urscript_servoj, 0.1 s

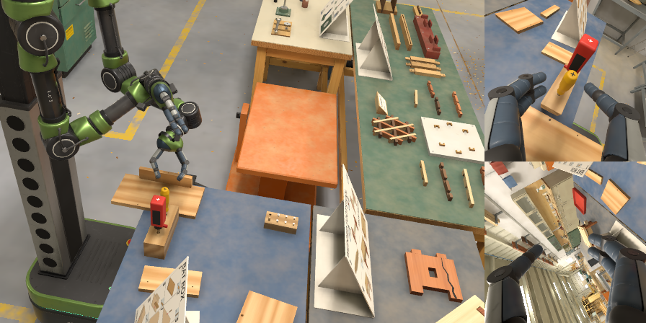R joints -40 -5 124 -116 -90 -100, 463 -207 1268, 63 -73 -26, 12 42 -90, 70, tips 0 -44 145, 12 43 147, -12 43 147. L joints -24 2 91 73 -93 35, 419 -145 998, 20 -80 -57, -91 -37 20, 58, tips 0 38 145, 12 -37 146, -12 -37 147. Torso joints 764. Base. Camera 758 -1344 2108, -6 77 -64, 98 16 9
servoj([-0.6942, -0.0842, 2.1608, -2.0277, -1.5762, -1.7398]) # right
rq_move(114) # right
set_thumb([0.000, -0.044, 0.145]) # right
set_index([0.012, 0.043, 0.147]) # right
set_middle([-0.012, 0.043, 0.147]) # right
servoj([-0.4243, 0.0275, 1.5905, 1.2655, -1.6257, 0.6084]) # left
rq_move(139) # left
set_thumb([0.000, 0.038, 0.145]) # left
set_index([0.012, -0.037, 0.146]) # left
set_middle([-0.012, -0.037, 0.147]) # left
set_torso([0.764])
set_base([0.000, 0.000, 0.0000])

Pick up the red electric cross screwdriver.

servoj([-0.4498, 0.1050, 1.4623, 1.3117, -1.6775, 0.3798]) # left
rq_move(138) # left
set_index([0.012, -0.037, 0.147]) # left
set_base([0.000, 0.000, -0.0001])
